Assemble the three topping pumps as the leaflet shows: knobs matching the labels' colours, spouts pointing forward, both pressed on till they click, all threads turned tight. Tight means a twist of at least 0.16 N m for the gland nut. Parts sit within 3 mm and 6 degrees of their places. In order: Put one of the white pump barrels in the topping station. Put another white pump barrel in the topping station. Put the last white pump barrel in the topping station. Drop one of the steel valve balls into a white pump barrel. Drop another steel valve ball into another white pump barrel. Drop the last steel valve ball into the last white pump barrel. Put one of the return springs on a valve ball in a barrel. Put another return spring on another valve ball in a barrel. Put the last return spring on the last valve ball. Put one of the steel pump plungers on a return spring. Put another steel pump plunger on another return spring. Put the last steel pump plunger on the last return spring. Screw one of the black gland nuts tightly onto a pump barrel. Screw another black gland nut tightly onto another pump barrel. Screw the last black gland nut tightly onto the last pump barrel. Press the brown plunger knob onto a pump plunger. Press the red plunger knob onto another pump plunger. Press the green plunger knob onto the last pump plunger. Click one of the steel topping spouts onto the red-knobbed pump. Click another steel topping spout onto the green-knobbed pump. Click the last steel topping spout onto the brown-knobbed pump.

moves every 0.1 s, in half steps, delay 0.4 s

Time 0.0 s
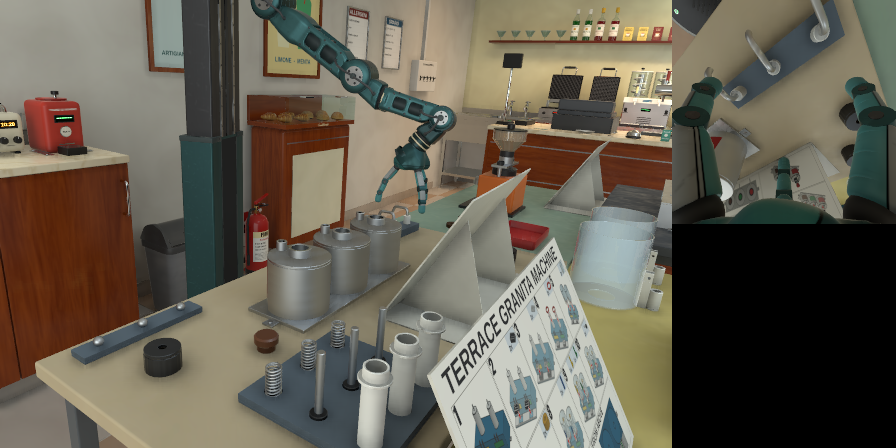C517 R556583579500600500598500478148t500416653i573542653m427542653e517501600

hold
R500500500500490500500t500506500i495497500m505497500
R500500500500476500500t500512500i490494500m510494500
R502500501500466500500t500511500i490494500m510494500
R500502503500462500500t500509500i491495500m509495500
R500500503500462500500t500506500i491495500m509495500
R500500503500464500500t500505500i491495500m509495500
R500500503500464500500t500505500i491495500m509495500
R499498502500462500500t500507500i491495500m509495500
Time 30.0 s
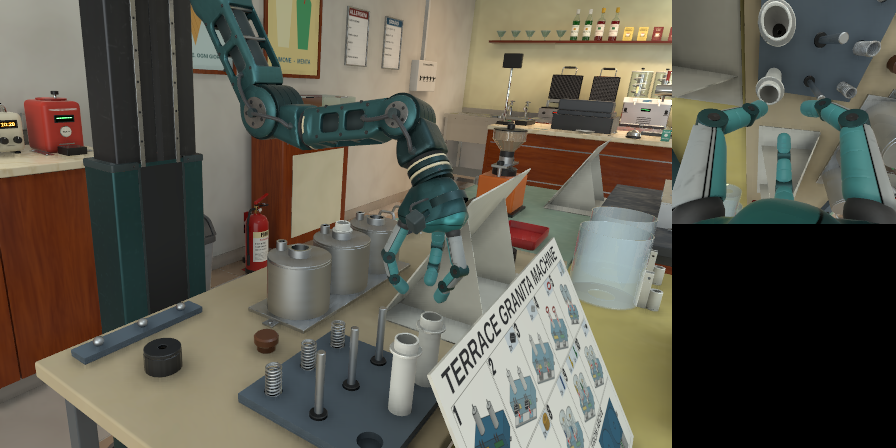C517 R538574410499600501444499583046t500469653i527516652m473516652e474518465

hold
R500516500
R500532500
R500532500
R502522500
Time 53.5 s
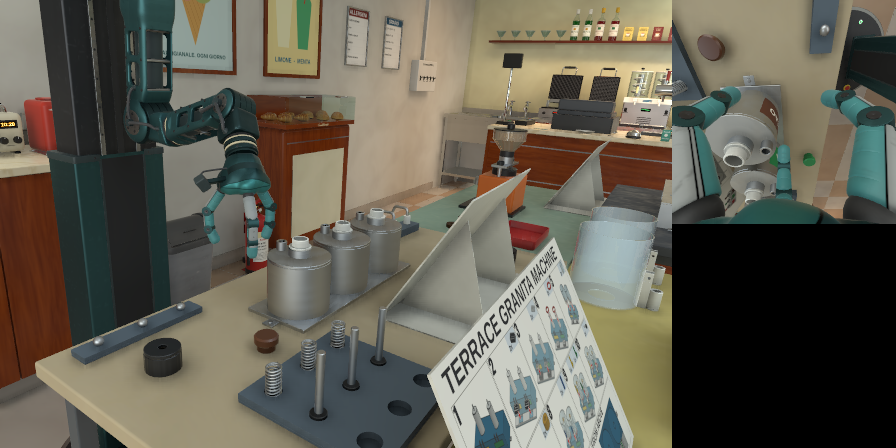C517 R459578463501600500463500593097t500437653i547527653m454527652e400530518

R451570469498516501500t500512494i496498493m504498493
R471564479498512501500t500512490i496498495m502499497
R485552487498510499500t500512487
R493530496t500509493i498499498m502499499
R498510499t500505501i495497497m506497497
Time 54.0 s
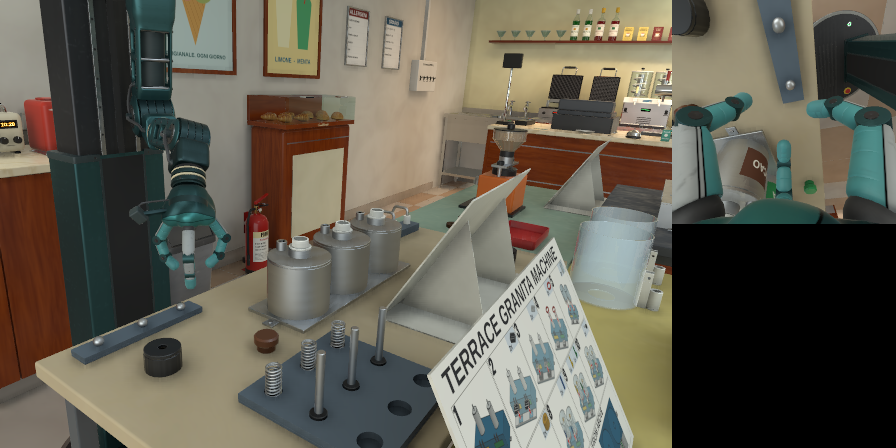C517 R437592455501600500480500598063t500451653i531518642m471517640e399529528

R502500501499500502500t500499500i500500499m500500499
Rt500501496i500500499m499500500
Rt500502496i497498499m502499499
R500502500t500500498i498499501m502499501
R500506508t500506498i497498501m504498501
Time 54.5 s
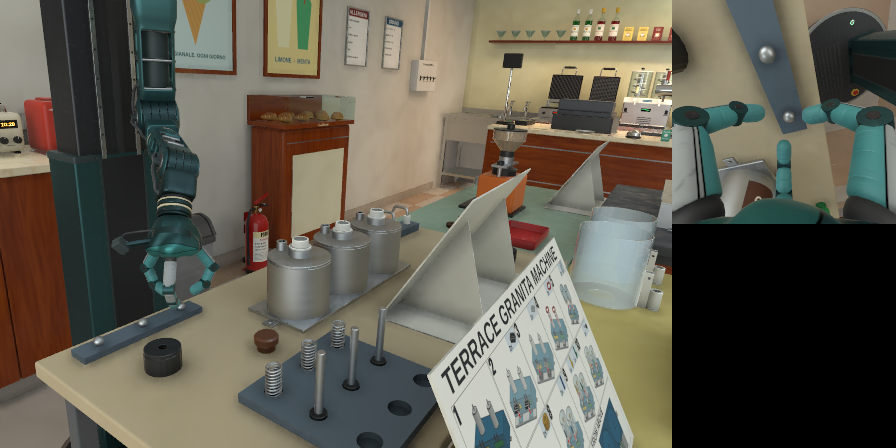C517 R433603452501600500487500599046t500468641i526515636m474515636e401529526

R500512515t500509498i497498501m503498501
R500526513t500507498i496498500m504498500
R501536504t500504499i496498500m503498500
R502532501t500499499i498499499m502499499
R500522500t500502498i495497497m505497497
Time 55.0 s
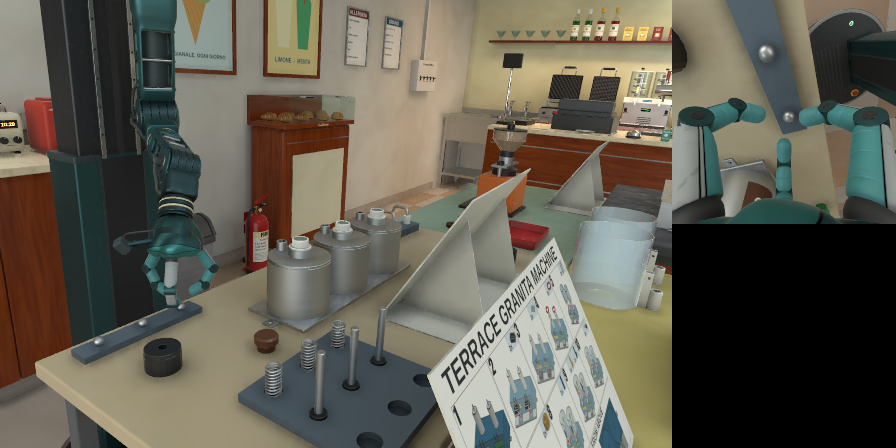C517 R433604452500600500487500599041t500469638i524514636m476514636e401529526

R500512500t500499500i499500500m501500500
Rt500502500i497498499m503498499
Rt500504499i494497498m506497498
Rt500506498i493496496m507496496
Rt500501502i500500502m500500502
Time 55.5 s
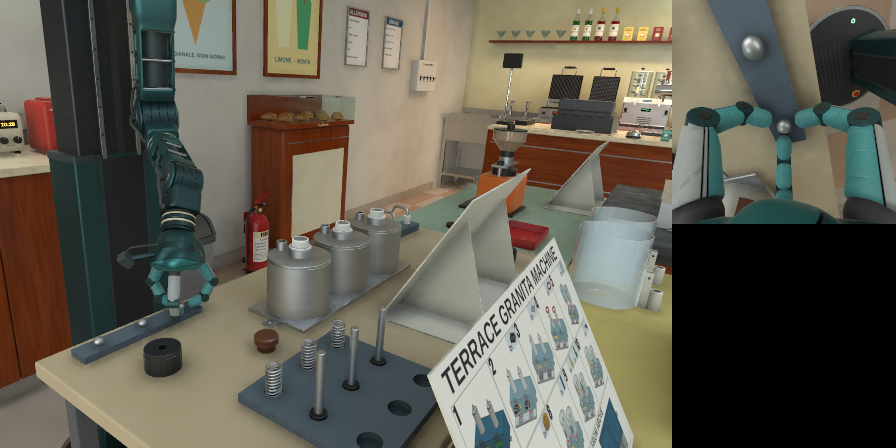C517 R433611454500600500487500599029t500476636i519511635m481511635e401529525

Rt500502502i502501503m501499503
Rt500502503i504502504m496502504
Rt500503502
Rt500504501i502501501
Rt500504501
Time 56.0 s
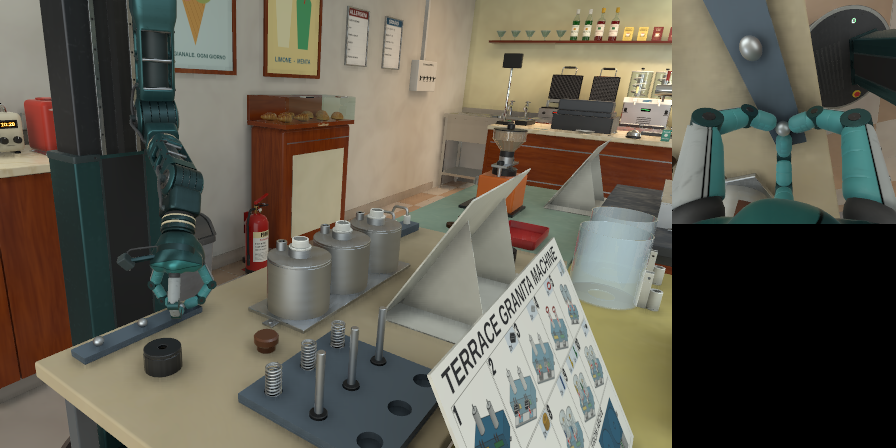C517 R433612454500600500487500599016t500482634i513508633m487508633e401529525

Rt500504500
Rt500500499i498499499m502499499
Rt500501498i495497497m505497497
Rt500503497i493496496m507496496
Rt500503498
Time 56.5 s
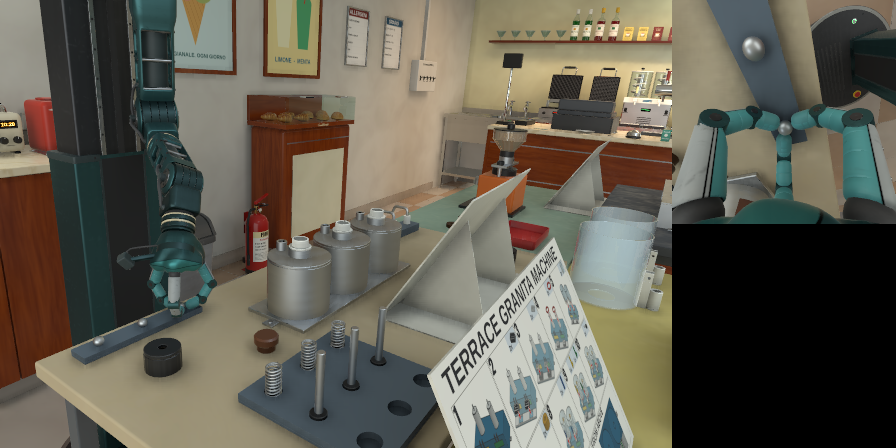C517 R433611454500600499487501599018t500486636i516509636m484509636e401529525

hold
Rt500503499
hold
hold
R500482500
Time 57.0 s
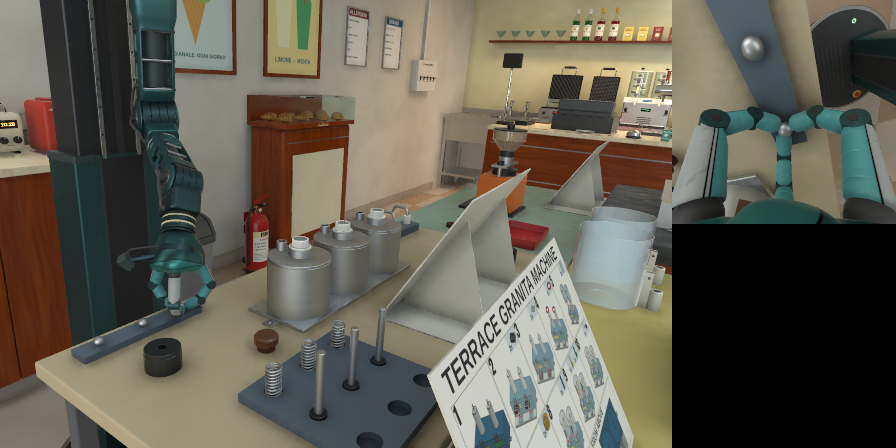C517 R433612454500600500487500599013t500487635i514508634m487508634e401529525

R502460501
R510434501
R520420504
R539418509
R557426511
R571436513
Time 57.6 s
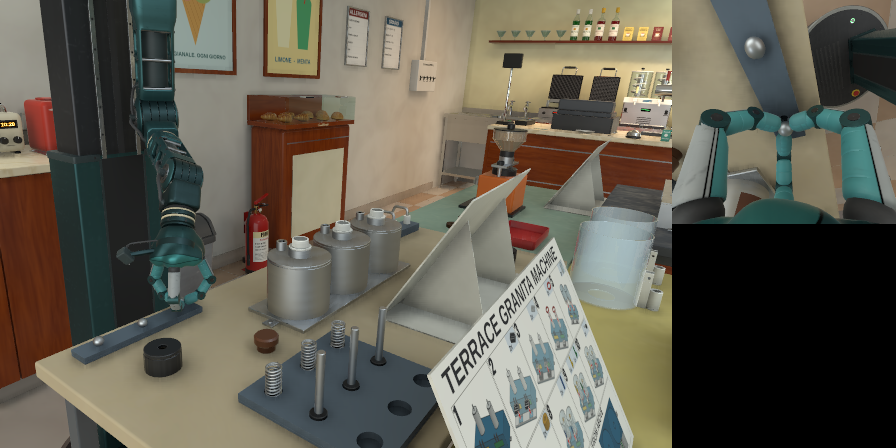C517 R433607454500600500487500599013t500487635i514508635m487508635e400529526

R579446515
R585456516
R589462518
R591464518
R591468518
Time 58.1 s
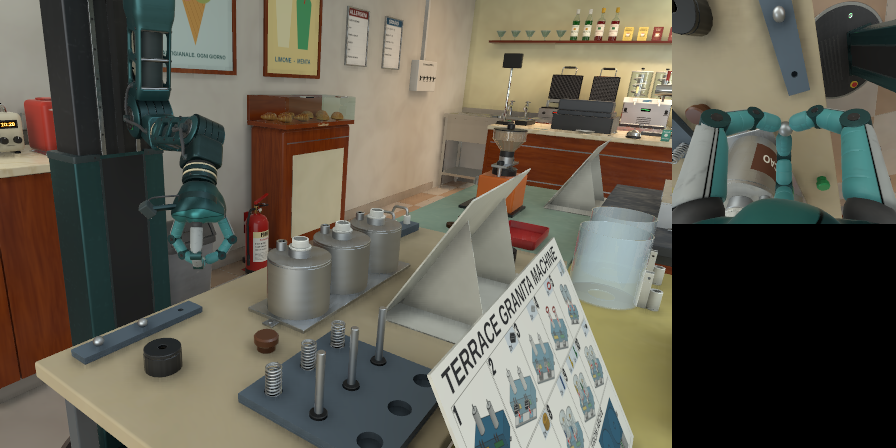C517 R445587457500600499487501599013t500487635i514508635m487508635e398529523

R592470519
R591472518
R580484517
R565498513
R538512507t500503498i496496498m504497498
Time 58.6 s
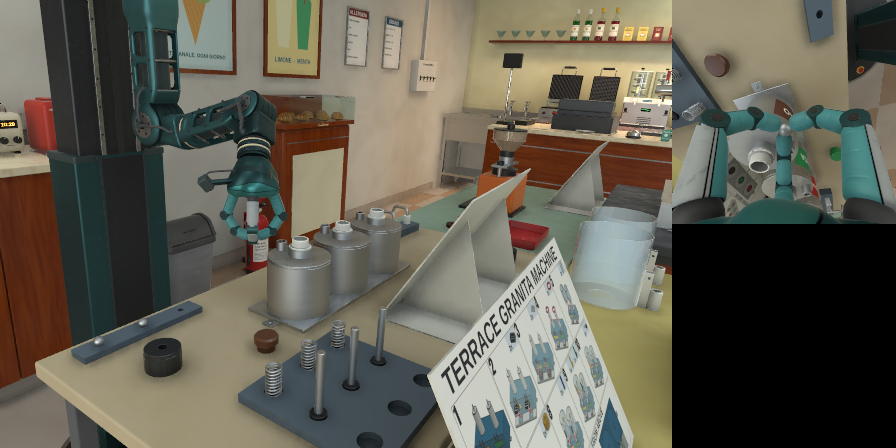C517 R469577462500600499487501599013t500487635i514508635m487508635e409531511

R512520501i496496498m504497498
R499516502i496496498m504497498
Ri496496498m504497498
R498500499i496496497m504497498
Ri496496497m504497498
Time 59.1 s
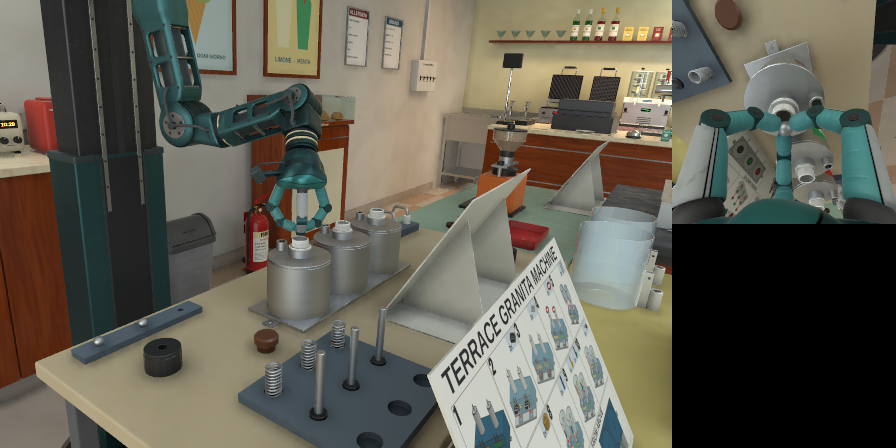C517 R487574466499600500487500599013t500487635i514508635m487508635e424529505

Ri496496497m504496498
Ri496496497m504496497
Ri496496497m504496497
R503500497i496496497m503496497
Ri496496497m503496497
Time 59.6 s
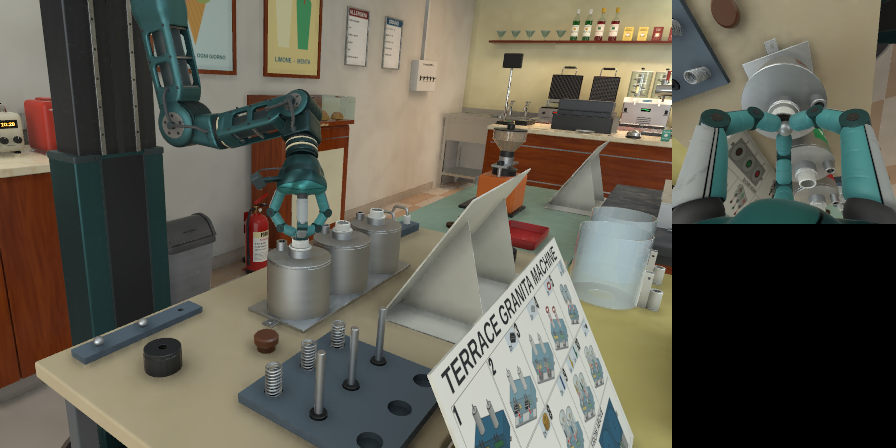C517 R487576466500600500487500599013t500487635i514508635m487508635e424529506

Ri496496497m503496497
Ri496496497m503496497
Ri496496497m503496497
Ri496496497m503496497
Rt500502499i498498499m502498499
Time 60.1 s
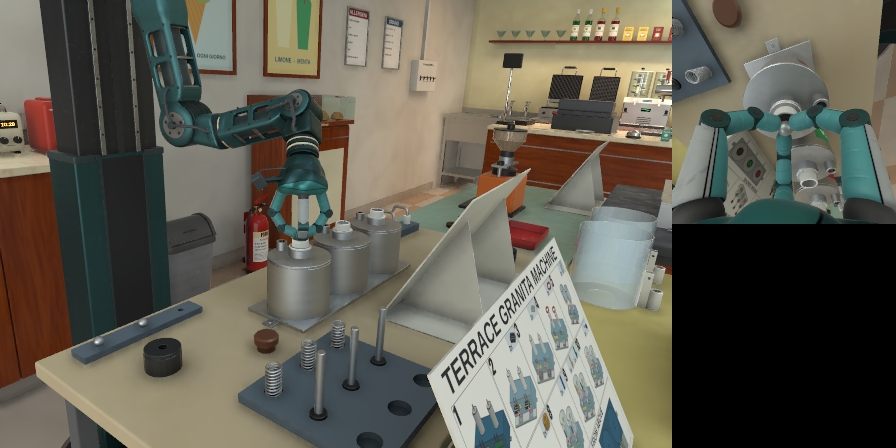C517 R488576465500600500487500599013t500487635i514508635m487508635e424529505

R500498500t500499500i499500500m500500501
Ri501500500m499500500
R500496500t500498500i501501500m499501500
R500494500t500498499i502501499m498501499
R500490500t500497500i503501500m497501500
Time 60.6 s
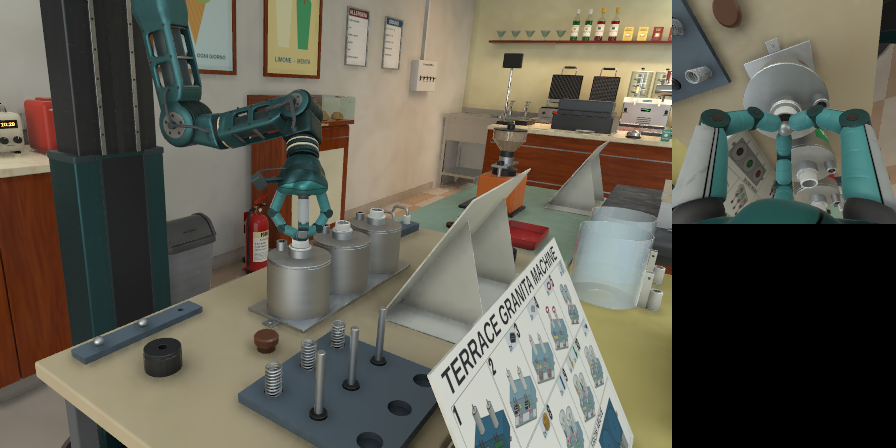C517 R488576465500600500487500599013t500487635i514508636m487508635e424529505

R482488497500502500500t500494500i504502500m496502500
R452490494500506500500t500494501
R424502490500508500500
R409518484500508500500t500498501i501501501m498501501
R402528480500510500500
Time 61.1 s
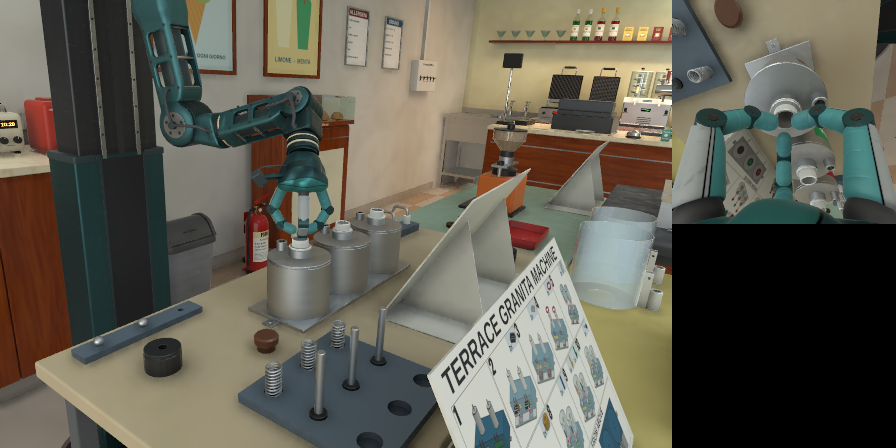C517 R488575465500600500487500599020t500483635i516509636m484509636e425529505

R403532476500510500500
R405534470500510500500
R408534467500510500500
R409534463499510502500
R408534458498510501500
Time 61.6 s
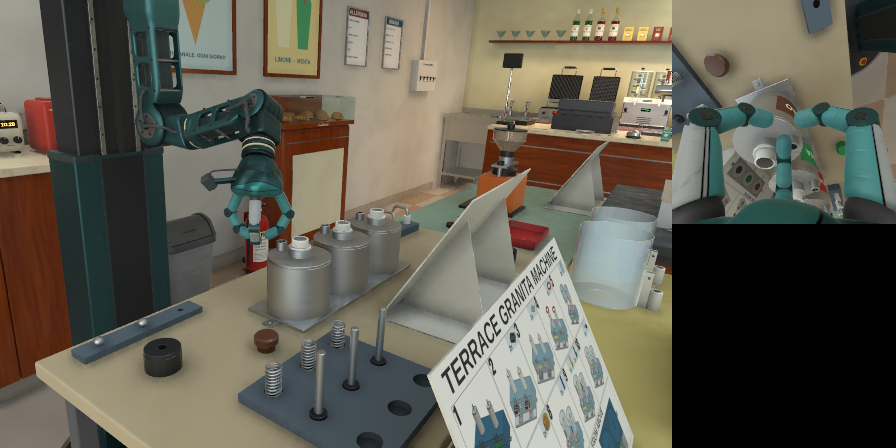C517 R465578461500600500495500600028t500478636i519511637m481511636e410531510

R411534455498508501500
R415536450498508501500
R423544448499510502500
R434550449499510502500
R450552456498508501500
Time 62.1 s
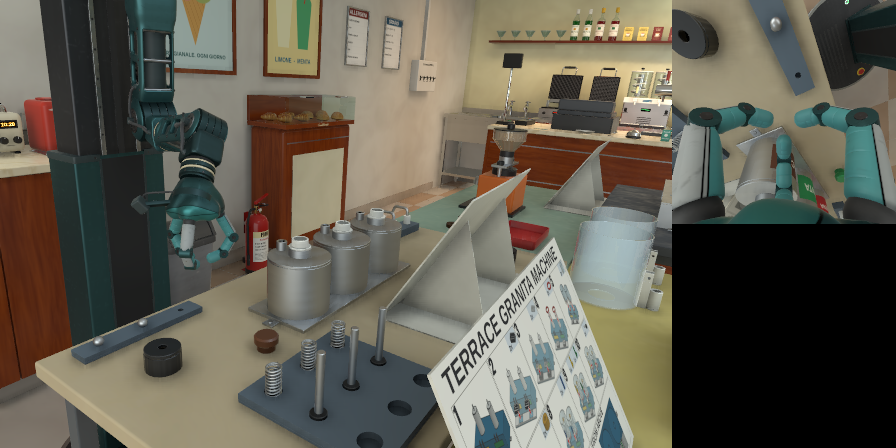C517 R440587451501600500504500600028t500478636i519511637m481511637e401530520

R469552472498506501500
R486538485
R495518494
hold
hold
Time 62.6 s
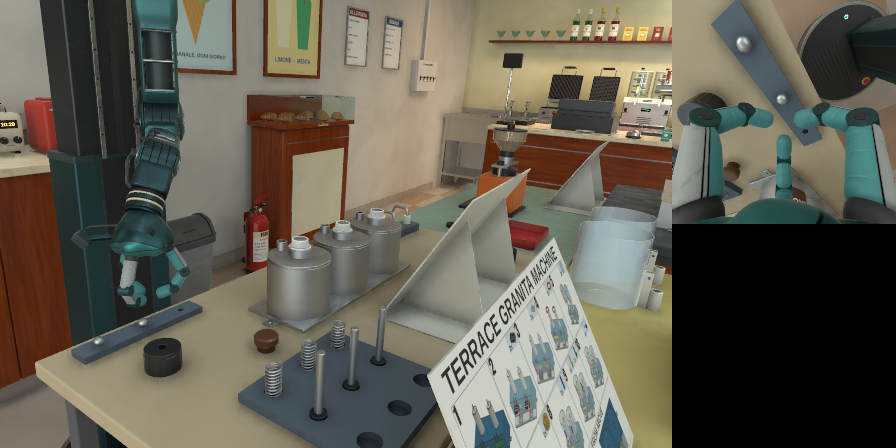C517 R423600439501600500512500599028t500478637i519511637m481511637e406530519

hold
R498524501
R498544501
R498540501
R500524500
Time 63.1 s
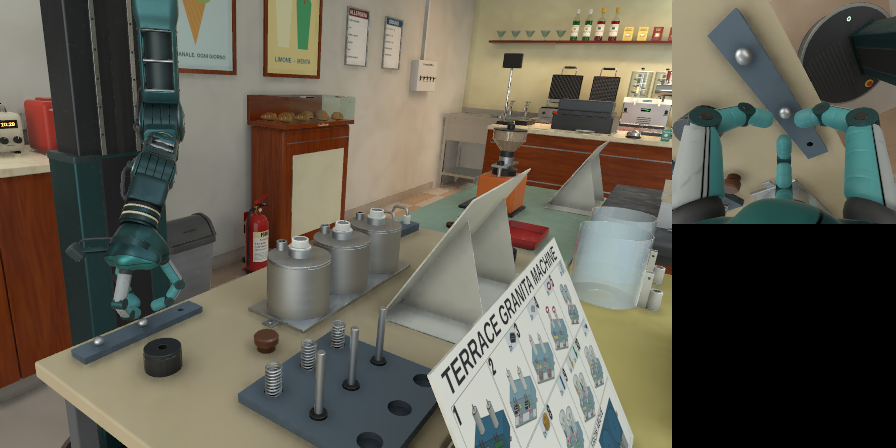C517 R422604437500600500513500599028t500478636i519511637m481511637e407531517

R500512500
hold
hold
Rt500505500i496498500m504498500
hold
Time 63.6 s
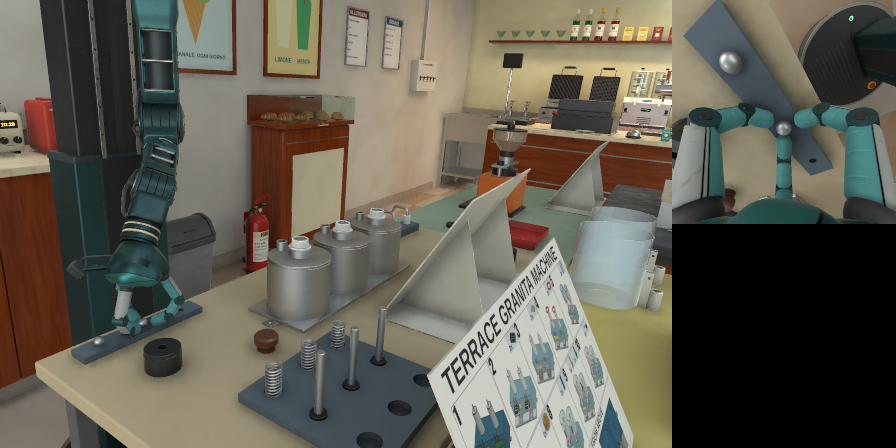C517 R421611437500600500513500599028t500478636i519511636m481511636e408531515

Rt500505500i496498500
Rt500504501i496498501m504498501
Ri496498501m504498501
Rt500503501i496498501
Rt500499500i499500500m501500500
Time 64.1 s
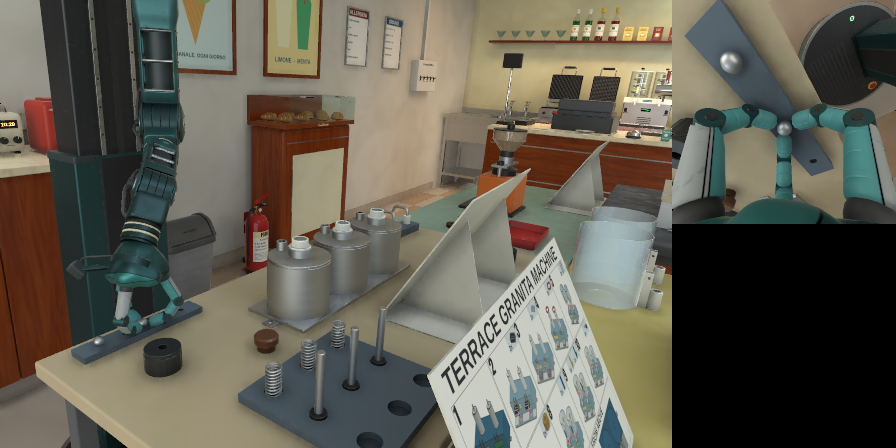C517 R421611437500600500513500599020t500482636i516509636m484509636e408531515

Rt500501498i498499498m503498498
Rt500503497i495497496m505497496
Rt500505496i493496495m507496495
Rt500504498i494496496
hold
Rm506497497
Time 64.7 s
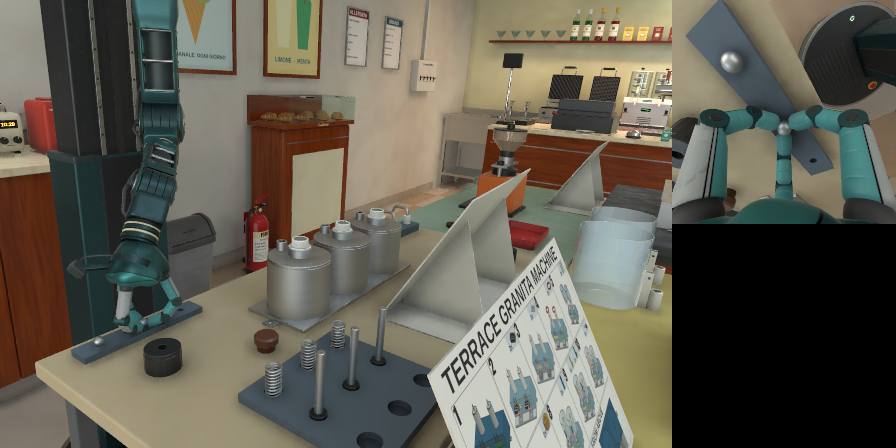C517 R421611437500600499513501599015t500485636i513508636m486508636e408531515

hold
hold
R499482502
R503460505
R515438519
R530426540
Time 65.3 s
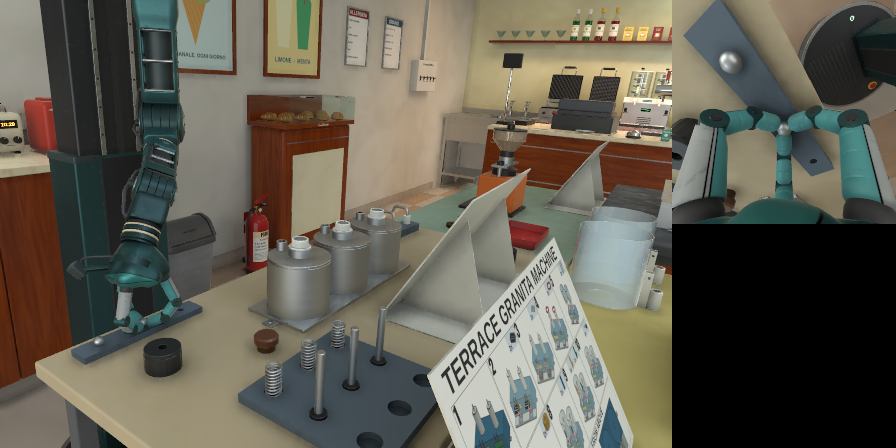C517 R421611437500600500513500599013t500486635i513507635m487508635e408531515

R547432560500498500500
R560448574
R569462578502498501500
R576470576502496499500
R579474573
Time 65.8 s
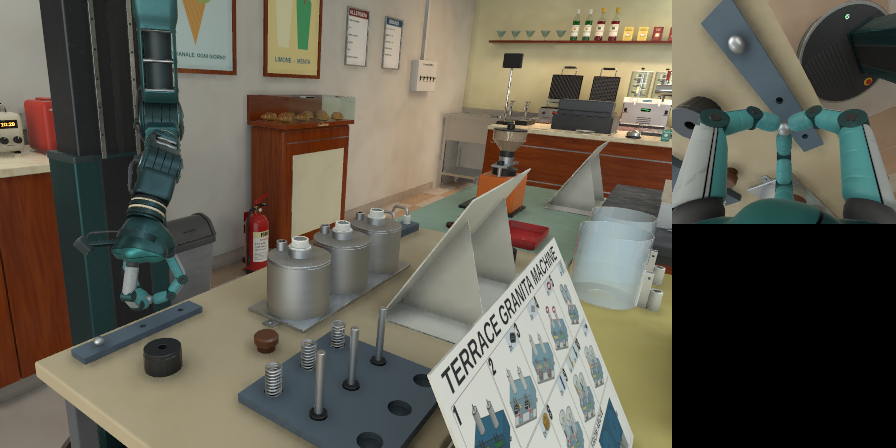C517 R425599442500600499513501599013t500486635i513507635m487508636e405530521

R581474572502498499500
R586474569
R589474566502498501500
R593474560
R594474557502498499500
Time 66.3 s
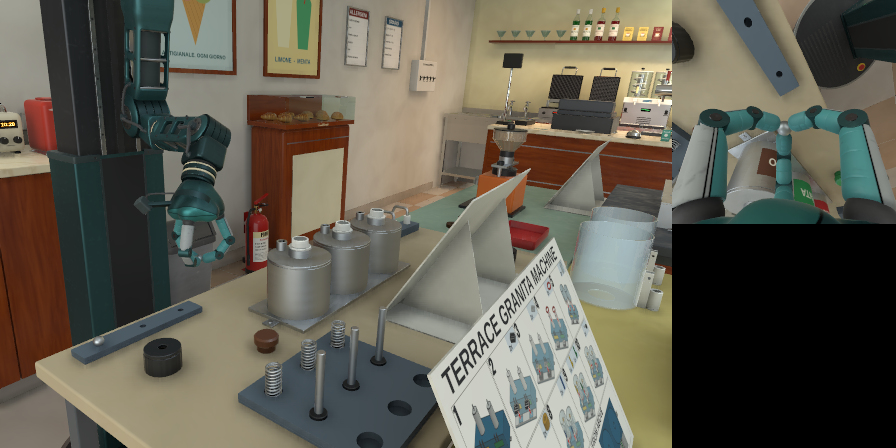C517 R443589462500600499510501599013t500486635i513507635m487508636e395529523

R596474555504496499500
R597474551
R599474546502498501500
R601472540500498500500
R602472536502496499500
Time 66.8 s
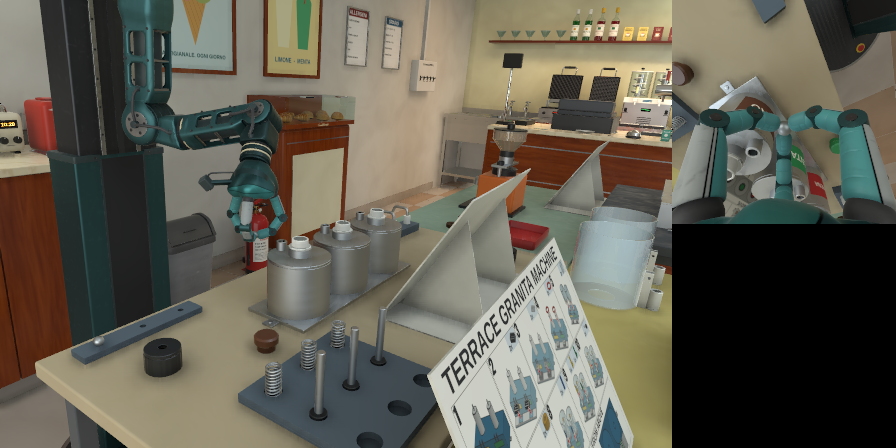C517 R466581479500600499509501600013t500486635i513507635m487508636e404531512

R601476534
R590488526500498500500
R575502520500498500500
R543514510
R513520504
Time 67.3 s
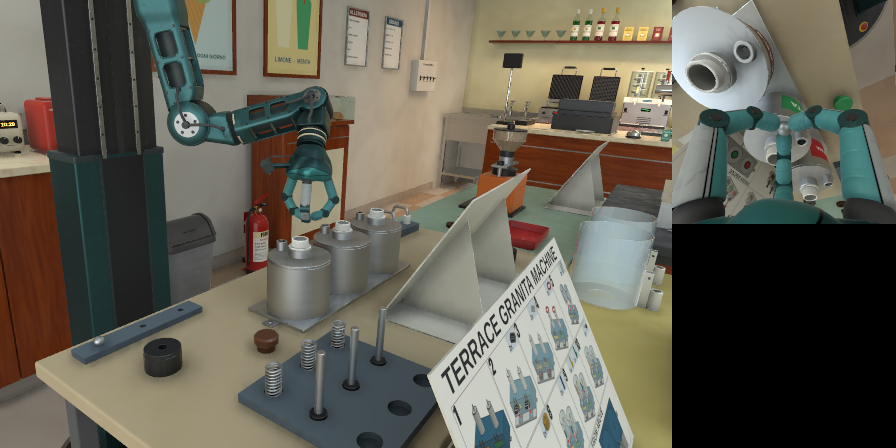C517 R493574491500600500506500600013t500486635i513507635m487508636e429529510

R498516499
hold
hold
hold
Rt500502499i496497498m504497497
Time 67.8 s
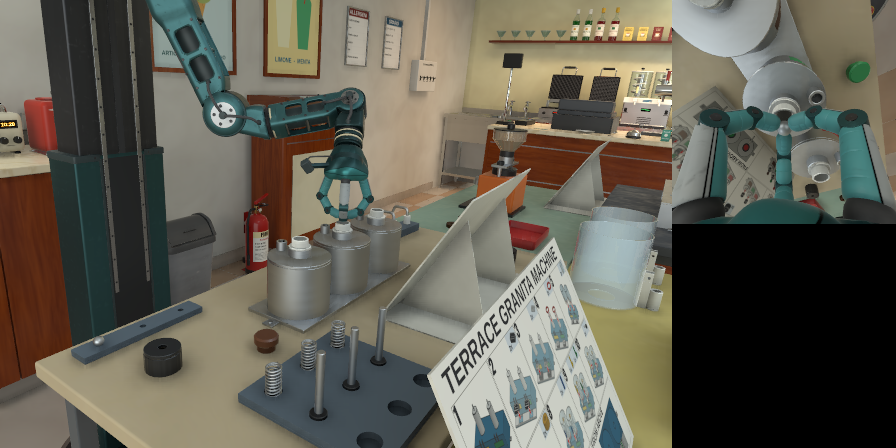C517 R508576496499600500505500600013t500486635i513507635m487508636e444524512

R502498501t500501499i499499499m502499499
R500496500t500499500i501500500m499500500
R500494500t500499500m499501500
R498492499t500498500i501501500m498501500
R494488498t500497500i502501500m498501500
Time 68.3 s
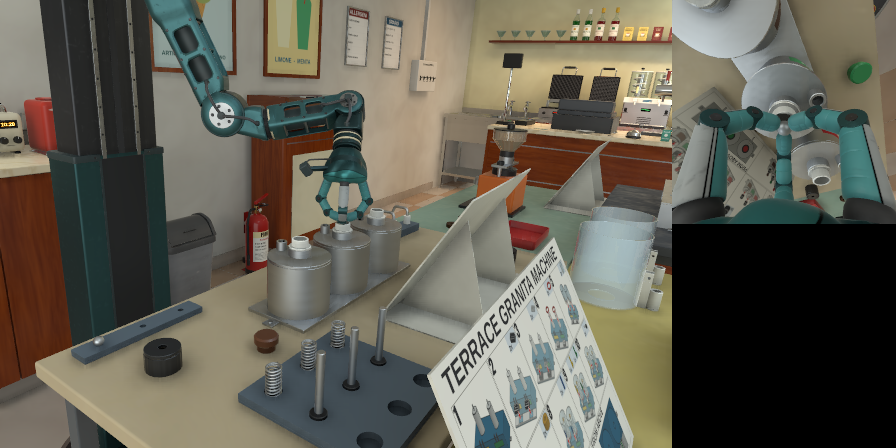C517 R508576495500600500504500600013t500486636i513507635m487508636e443524512

R466486488500502500500t500494500i505503500m495503500
R435486475500504500500m496502500
R412498466500506500500
R404512459500506500500
R401520454500506500500
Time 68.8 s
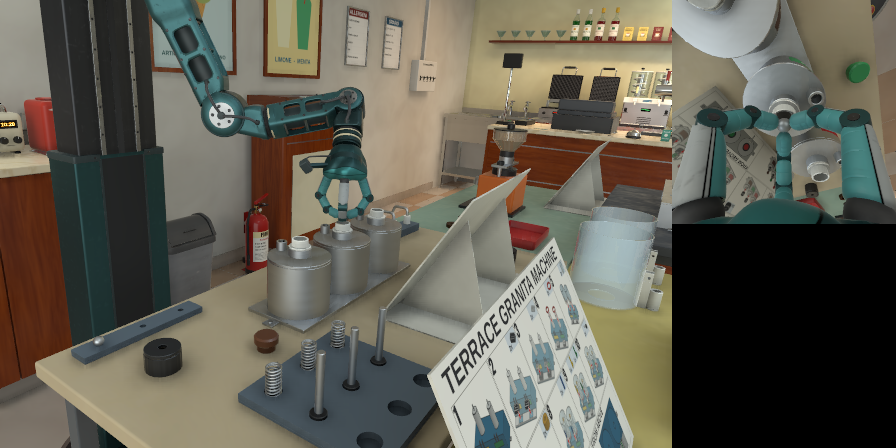C517 R508574495500600500504500600017t500484636i514508636m485509636e443524512

R403522453500506500500
R406522452499506502500
R407522448499506502500
R410522444498506501500
R411520443498508499500
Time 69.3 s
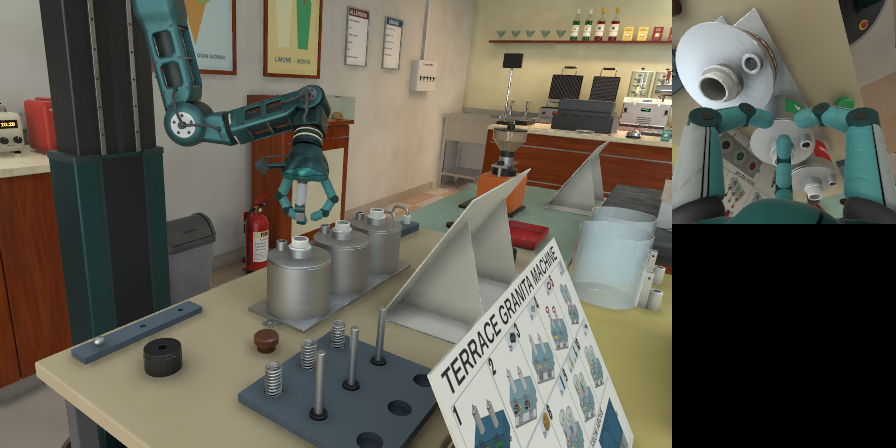C517 R485575486501600500509500600027t500478636i519511636m481511636e423530510

R411520441498506499500
R412522437498506501500
R415522434498506501500
R418520430499506502500
R421520427498506501500
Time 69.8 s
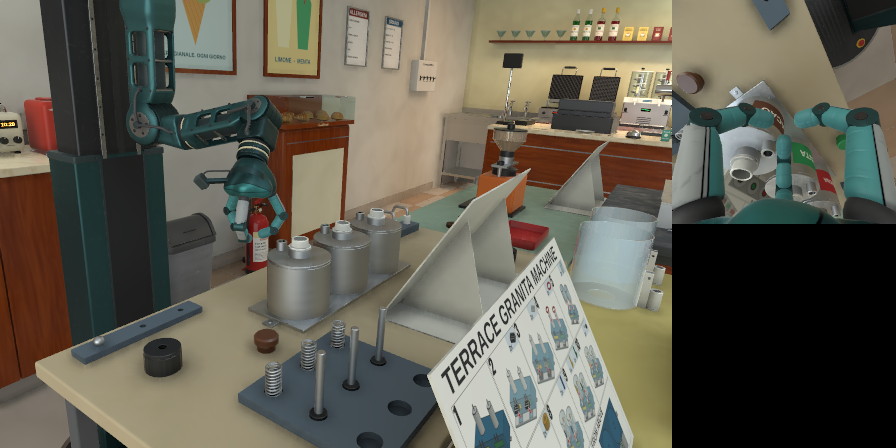C517 R461581471501600500515499599027t500478636i519511636m481511636e403531514

R424520424498506501500
R425522422498506501500
R426522420498506501500
R428524418498506501500
R432526418498506501500
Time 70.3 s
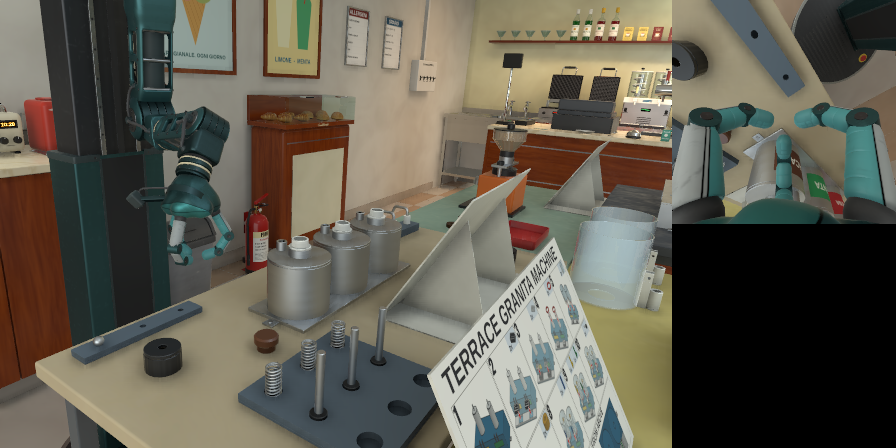C517 R438586453500600501521499598027t500478636i519511636m481511636e400530522

R440534422499506502500
R450542429499506502500
R467546451498504501500
R483542472498504501500
R495526490t500499500
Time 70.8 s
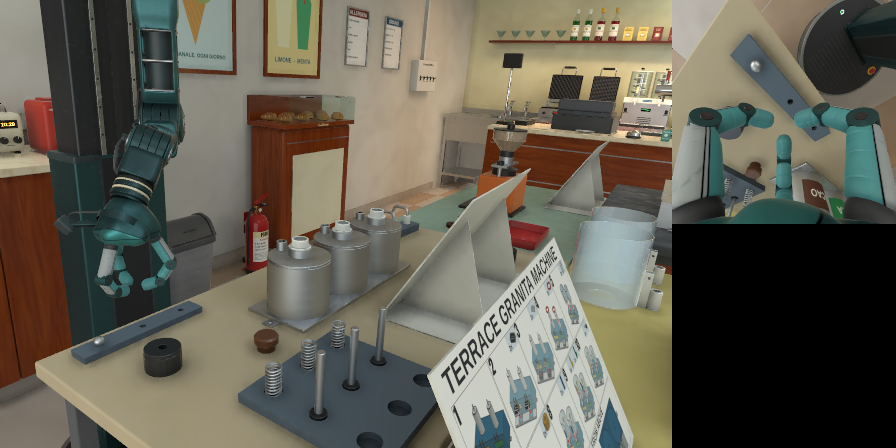C517 R418593432501600500527500596027t500478636i519511636m481511636e408531513

R499508498
hold
hold
R500526500
R499548502
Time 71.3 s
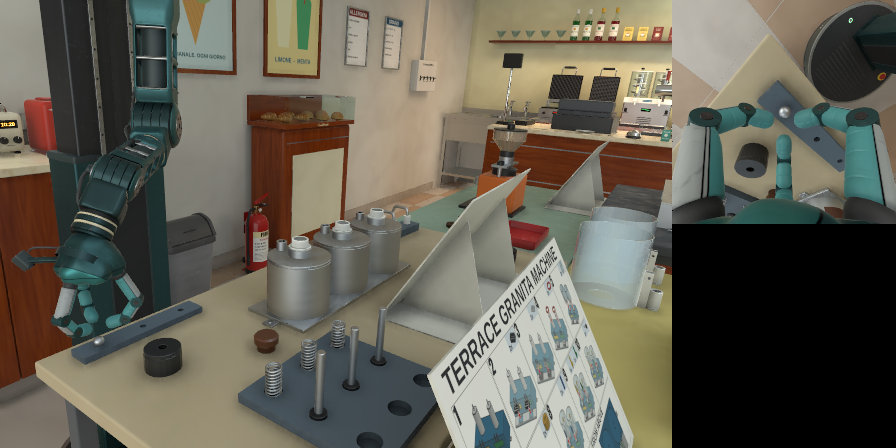C517 R410603421500600500531500595027t500478636i519511636m481511636e410530502

R500542500
R502524501
hold
Rt500500501i500500501
R499504502i501500501m499500501
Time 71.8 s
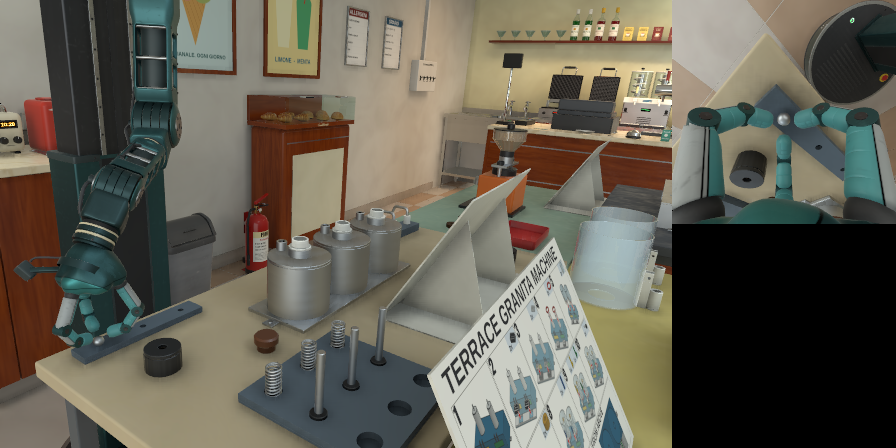C517 R410609421500600500530500595028t500477636i519511636m481511636e410530501

hold
Rt500502501i498499501m501499501
Rt500505501i496498501m504498501
hold
Rt500504500i496498500m504498500
Rt500504500i496498500m504498500
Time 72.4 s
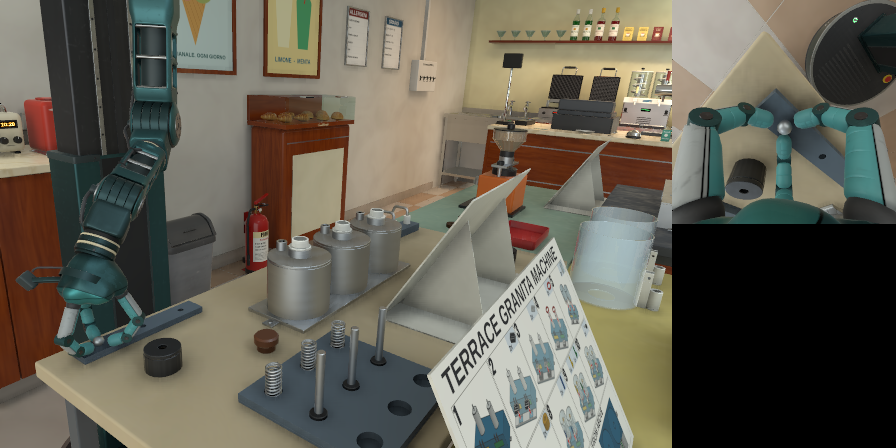C517 R410611421500600499530501595027t500478636i519511636m481511636e410530499

Ri496498500m504498500
Rt500503500i501500500m504498500
Rt500500499i499499499m501499499
Rt500501498i496498497m503498497
Rt500503497i493496496m505497496
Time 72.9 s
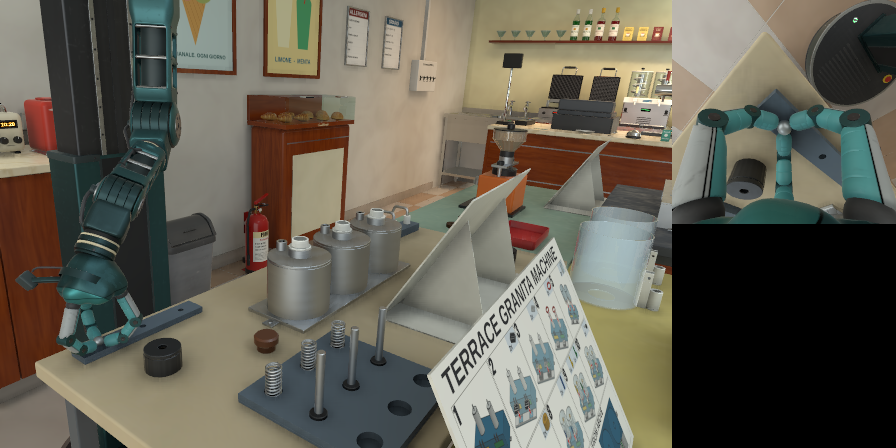C517 R410611421500600499530501595015t500484636i514508636m486508636e410530500

hold
hold
R500482500
R503460505
R517438522500498500500
R533428545501496498500
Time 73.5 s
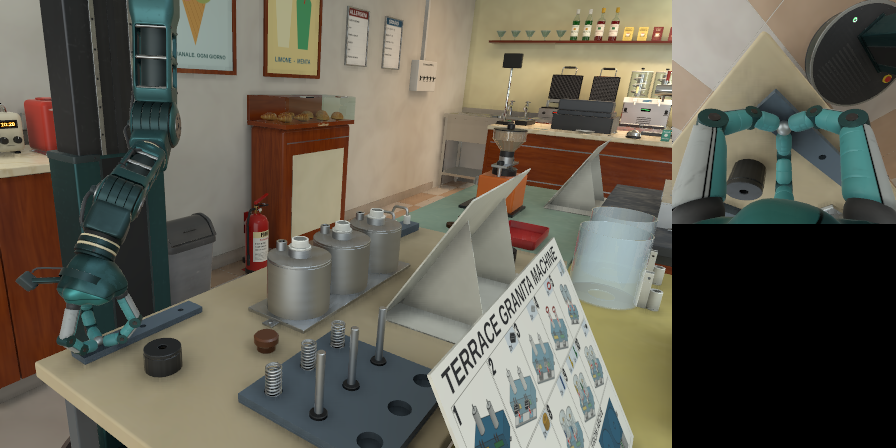C517 R410611421500600499530501595013t500485635i513507635m488507635e410530500

R549438567501494498500
R560456580502494501500
R566470586502494501500
R571476585
R571482583501496498500
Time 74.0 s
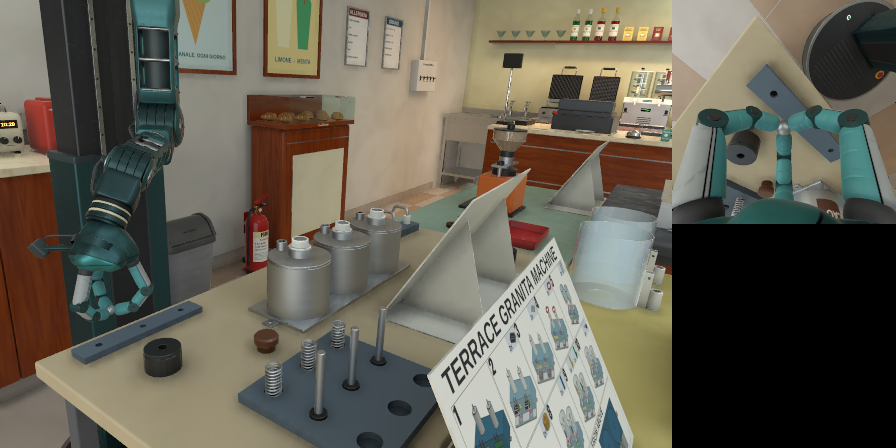C517 R415598428500600499529501596013t500485635i513507635m487507635e409531508

R573484584501494498500
R575482585502494499500
R578482583502494499500
R581482580
R583482579502496501500
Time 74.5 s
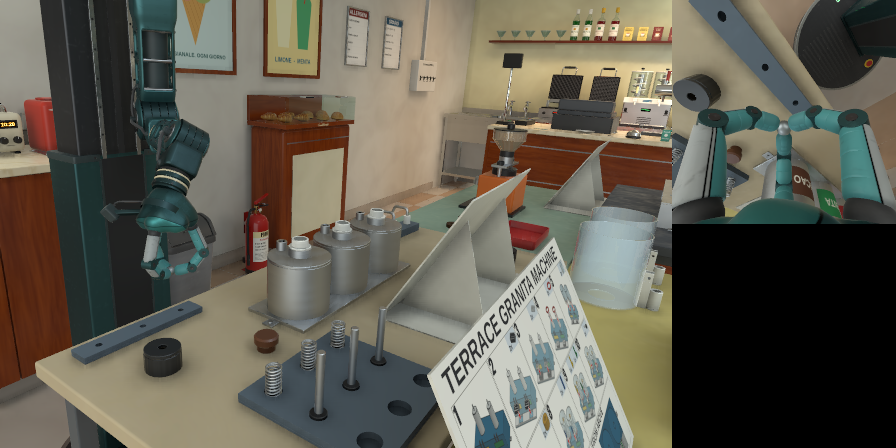C517 R433591451500600499524501597013t500485635i513507635m488507635e402530523

R584482577502494501500
R586484575502494499500
R586482575502496499500
R587482573502496499500
R589482572504494499500
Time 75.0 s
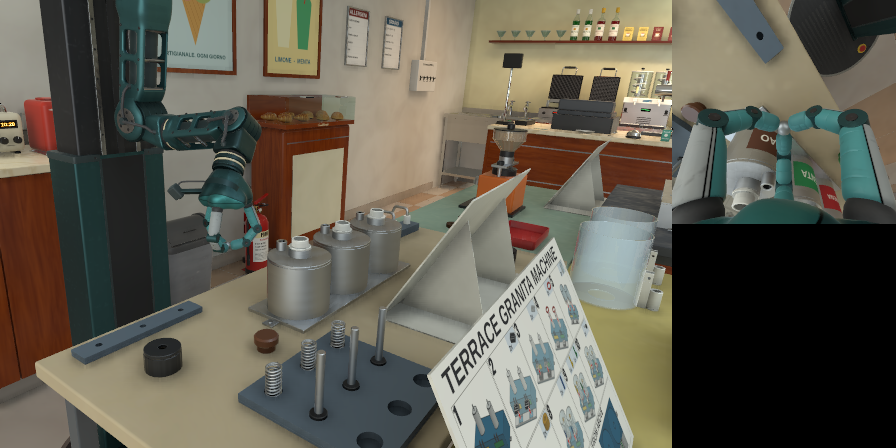C517 R454585472499600499519502598013t500485635i513507635m488507635e396530517

R592482569504494501500
R593482567502494501500
R593480567
R594480565502496499500
R593480560502494501500
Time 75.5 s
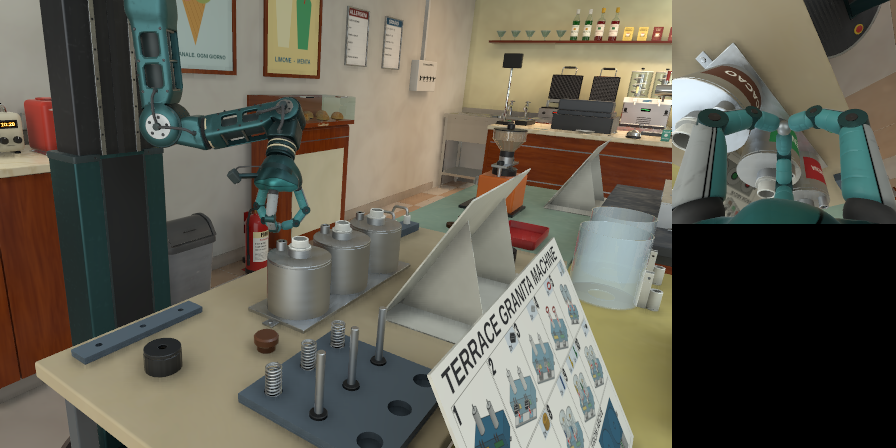C517 R477581492500600499514501599013t500485635i513507635m488507635e411531511

R593480559500494500500
R596480557501494498500
R596482555
R595484553501496498500
R585494546500494500500
